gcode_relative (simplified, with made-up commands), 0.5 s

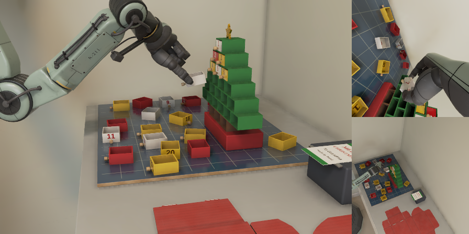R 630 6 160, 67 -11 -74, 15 99 0, 23, tips 20 27 148, 20 85 150, 8 54 76, -13 52 67. Base. Camera 380 -938 363, 22 93 -31, 97 -23 -1

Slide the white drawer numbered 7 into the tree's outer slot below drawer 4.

G91 G1 X12.5 Y-1.0 Z2.4 A0.0 B0.0 C0.0 S8.3
